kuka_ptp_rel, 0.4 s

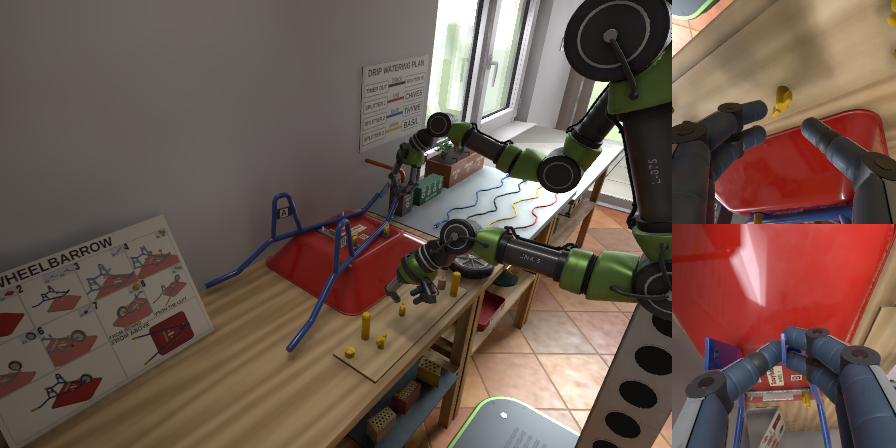R joints -6 13 94 14 -64 -167, 606 -88 174, 0 37 -93, -100 0 0, 0, tips 0 -7 144, 12 7 145, -12 6 146. L joints 3 -33 120 -24 -48 -112, 357 235 82, 30 -23 -93, 61 80 0, 27, tips 0 23 145, 12 -22 147, -12 -22 146. Torso joints 717. Base. Camera -59 967 730, 58 -66 -48, -75 -66 1

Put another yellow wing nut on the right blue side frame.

R: GRIP(0.1)
L: PTP_REL {A1 -3.94, A2 2.71, A3 -7.07, A4 -5.64, A5 1.36, A6 9.09}
L: GRIP(26.9)
